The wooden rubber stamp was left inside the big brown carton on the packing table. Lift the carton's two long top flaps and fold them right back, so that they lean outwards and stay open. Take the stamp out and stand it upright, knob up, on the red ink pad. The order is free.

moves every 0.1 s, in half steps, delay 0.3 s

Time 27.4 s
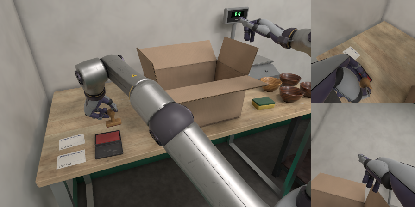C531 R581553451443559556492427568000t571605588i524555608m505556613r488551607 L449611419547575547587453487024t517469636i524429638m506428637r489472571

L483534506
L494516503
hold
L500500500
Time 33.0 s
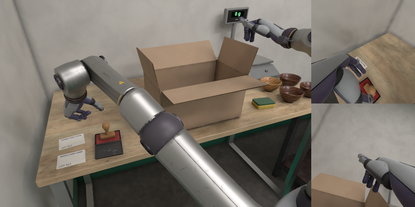C531 R581553451443559556492427568000t571605588i524555608m506556613r488551607 L435604412539574554591460489060t517487637i526411638m505410637r489470588

hold
hold
hold
hold
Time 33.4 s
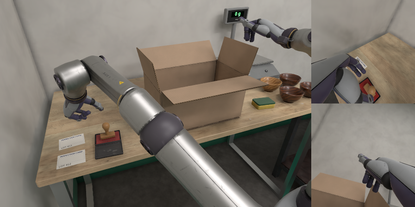C531 R581553451443559556492427568000t571605588i524555608m505556613r488551607 L435604412539574554591460489060t517487637i526411638m505410637r489470588

hold
hold
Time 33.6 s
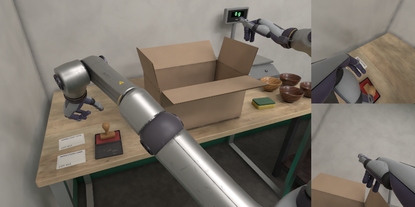C531 R581553451443559556492427568000t571605588i524555608m506556613r488551607 L435604412539574554591460489060t517487637i526411638m505410637r489470588

hold
hold
hold
hold
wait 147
done
